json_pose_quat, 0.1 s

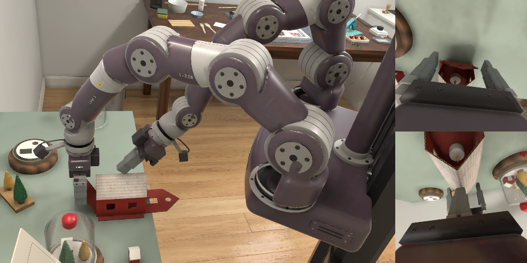R 450 108 130, 53 38 -76, -59 81 0, 0. L 536 171 74, 0 0 -100, 58 -81 0, 94. Base. Camera 77 770 800, 23 -79 -57, -92 -37 15
{"right": {"position": [0.450, 0.108, 0.130], "rotation": [0.331, -0.289, 0.891, 0.108], "gripper": 0.000}, "left": {"position": [0.536, 0.171, 0.074], "rotation": [0.001, 0.952, 0.305, 0.001], "gripper": 0.094}, "base": [0.000, 0.000, 0.000]}

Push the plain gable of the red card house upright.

{"right": {"position": [0.449, 0.108, 0.126], "rotation": [0.328, -0.290, 0.892, 0.108]}, "left": {"position": [0.549, 0.181, 0.080], "rotation": [0.001, 0.952, 0.306, 0.002]}}
